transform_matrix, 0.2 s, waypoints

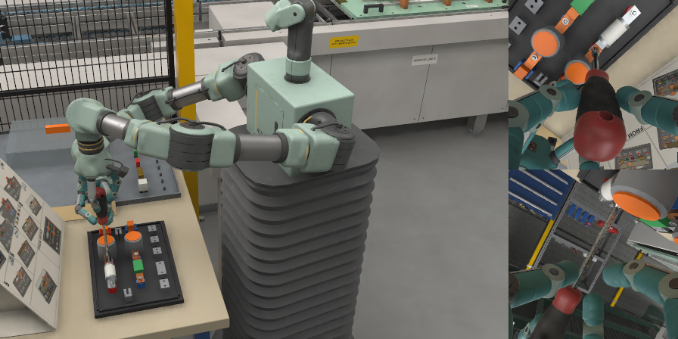R 557 -50 1001, 8 94 -32, -100 8 1, 22, tips 0 -22 144, 15 9 144, -15 9 144. L 565 -10 1091, -1 0 -100, 42 91 0, 28, tips 0 29 146, 20 -8 147, -11 -11 144. Base. Camera 777 1276 2027, -37 -75 -56, -90 43 3
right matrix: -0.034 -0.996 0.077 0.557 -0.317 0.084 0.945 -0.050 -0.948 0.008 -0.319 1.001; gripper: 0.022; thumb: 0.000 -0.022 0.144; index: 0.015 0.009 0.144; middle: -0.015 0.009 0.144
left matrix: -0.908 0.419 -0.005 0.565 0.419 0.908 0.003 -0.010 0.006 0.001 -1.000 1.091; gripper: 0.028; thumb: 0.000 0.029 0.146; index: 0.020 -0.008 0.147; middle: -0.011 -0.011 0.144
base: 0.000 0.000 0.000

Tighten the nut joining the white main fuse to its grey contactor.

right matrix: -0.031 -0.996 0.084 0.558 -0.309 0.090 0.947 -0.040 -0.951 0.003 -0.310 0.998; gripper: 0.032; thumb: 0.000 -0.025 0.147; index: 0.022 0.012 0.147; middle: -0.022 0.012 0.147
left gripper: 0.013; thumb: 0.000 0.026 0.146; index: 0.019 -0.006 0.146; middle: -0.010 -0.009 0.144
